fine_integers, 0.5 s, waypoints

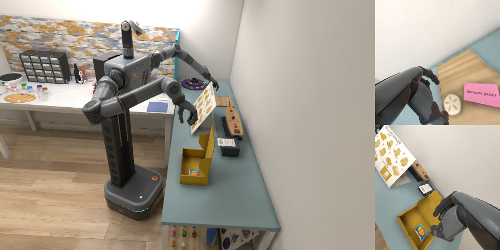R 538 -221 1213, -7 -6 -100, 76 65 -9, 21, tips 17 28 124, 25 65 125, 6 65 124, -14 66 121. L 403 780 950, 0 -1 -100, -81 -59 1, 44, tips 16 -5 120, 27 -87 122, 6 -44 75, -13 -40 67. Base. Camera 881 -1120 1838, -29 78 -56, 92 39 7
53783,-22070,121325,-12970,-28161,1222,2050,1673,2832,12378,2519,6546,12455,560,6519,12429,-1425,6571,12093,40309,78025,94973,27961,-14134,91,4364,1643,-535,11979,2736,-8746,12155,560,-4353,7518,-1310,-4022,6680,0,0,0

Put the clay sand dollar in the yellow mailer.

53819,-22013,121313,-12945,-28173,1218,2035,1682,2826,12380,2563,6493,12464,560,6534,12435,-1453,6601,12137,40049,78178,88310,27970,-14118,98,4381,1652,-517,11978,2716,-8677,12099,560,-4354,7528,-1315,-3973,6646,2,0,-5
